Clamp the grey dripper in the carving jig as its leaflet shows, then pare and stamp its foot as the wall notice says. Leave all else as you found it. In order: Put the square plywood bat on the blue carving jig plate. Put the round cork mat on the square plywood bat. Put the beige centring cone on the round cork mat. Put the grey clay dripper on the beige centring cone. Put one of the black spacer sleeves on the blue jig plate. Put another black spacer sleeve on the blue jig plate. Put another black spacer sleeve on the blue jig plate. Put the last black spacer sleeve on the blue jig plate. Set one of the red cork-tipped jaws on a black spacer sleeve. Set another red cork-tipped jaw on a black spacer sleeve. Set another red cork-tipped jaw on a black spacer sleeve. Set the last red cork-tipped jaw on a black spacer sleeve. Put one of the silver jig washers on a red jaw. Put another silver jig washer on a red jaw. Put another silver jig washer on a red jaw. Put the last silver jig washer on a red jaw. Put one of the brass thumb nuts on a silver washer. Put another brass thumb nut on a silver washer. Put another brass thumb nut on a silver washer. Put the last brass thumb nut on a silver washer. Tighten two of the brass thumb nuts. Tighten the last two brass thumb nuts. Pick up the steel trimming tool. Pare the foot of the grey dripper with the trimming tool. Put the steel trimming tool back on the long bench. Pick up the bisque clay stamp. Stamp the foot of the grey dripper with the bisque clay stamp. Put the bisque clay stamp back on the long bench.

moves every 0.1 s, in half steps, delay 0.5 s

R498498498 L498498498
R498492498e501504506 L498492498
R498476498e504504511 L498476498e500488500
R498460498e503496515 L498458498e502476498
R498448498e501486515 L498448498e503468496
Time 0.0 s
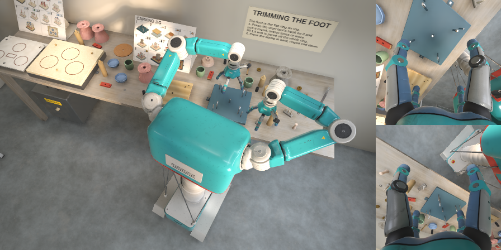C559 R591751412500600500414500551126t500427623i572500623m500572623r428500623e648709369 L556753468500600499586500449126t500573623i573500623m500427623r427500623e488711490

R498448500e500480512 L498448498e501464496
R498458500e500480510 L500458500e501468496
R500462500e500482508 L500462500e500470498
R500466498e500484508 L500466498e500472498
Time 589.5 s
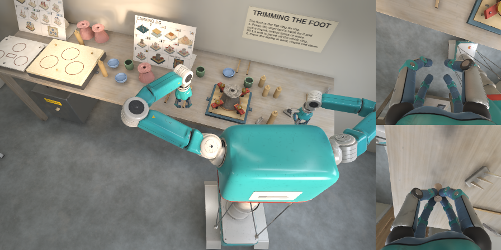C559 R659799435501600500574500567010t500488623i510500623m500511623r488500623e721731403 L495753435500600500573500569036t500525623i525500623m500475624r476500623e449691379

R500528500 L500498498
R500524500
R500516500
hold
hold
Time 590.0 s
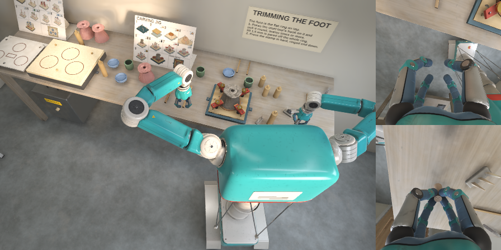C559 R658801435501600500574499567010t500488623i510500623m500511623r488500623e721732403 L495753436500600500573500569036t500525623i525500623m500475624r476500623e449691379

hold
R500500498
hold
R500500498
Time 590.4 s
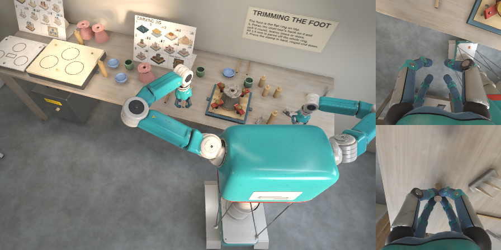C559 R658805435501600500574500567010t500488623i510500623m500511623r488500623e721734403 L495753435500600500573500569036t500525623i525500623m500475624r476500623e449691379

Rt500507496i488500493m499488493r514500492
Rt500508495i486500492m499486492r516500491
Rt500509495i485500491m499485491r517500490
Rt500507496i488500493m499489494r513500493
Rt500502499i496500498m500496498r505500498
Rt500499500i501500500m500501500r499500500
Rt500498500i502500500m500502500r498500500
Rt500497500i503500500m500503500r497500500
Rt500496500i504500500m500504500r496500500
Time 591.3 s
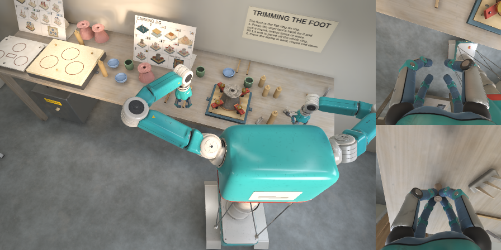C559 R658805435501600500574499567012t500487622i511500623m500512623r486500623e721735403 L495753435500600500573500569036t500525623i525500623m500475624r476500623e449691379

Rt500492500i509500500m500508500r492500500
Rt500494501r494500500
hold
Rr498500500
Rt500499500
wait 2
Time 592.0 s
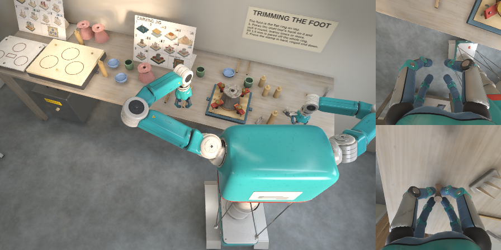C559 R659805435501600500574499567023t500481622i517500623m500517623r481500623e721735403 L495753435500600500573500569036t500525623i525500623m500475623r476500623e449691379

R500478500
R500458500
R500440498e507462497
R500432498e504454499
R500438500e505466497
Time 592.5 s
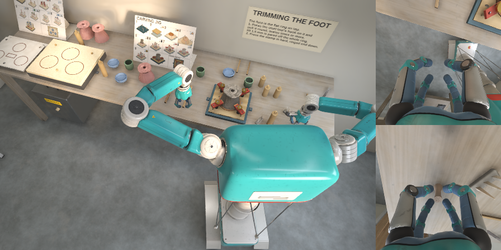C559 R658805435501600500574499567029t500478623i521500623m500521623r478500623e721735403 L495753435500600500573500569036t500525623i525500623m500475624r476500623e449691379

R500452498e503478496
R500474498
R500490498
hold
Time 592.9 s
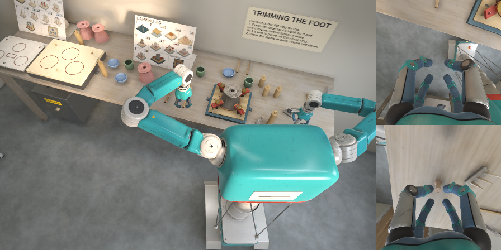C559 R658796435501600500574499568030t500478623i521500623m500521623r478500623e721730403 L495753435500600500573500569036t500525623i525500623m500475624r476500623e449691379

hold
R504480503t500495500i505500500m500505500r495500500
R507460506t500487500i513500500m500513500r487500500
R509440506t500488500r488500500
